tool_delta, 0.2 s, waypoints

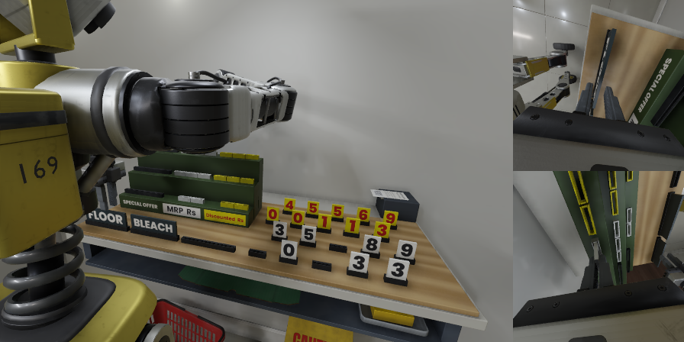R -157 143 875, -25 97 7, -28 0 -96, 5. L -431 305 677, 0 100 0, 28 0 96, 22. Base. Camera 399, 1 28 96, 100 -2 0

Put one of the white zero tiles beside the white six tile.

R500499500500500500517 L500500500 B500500500
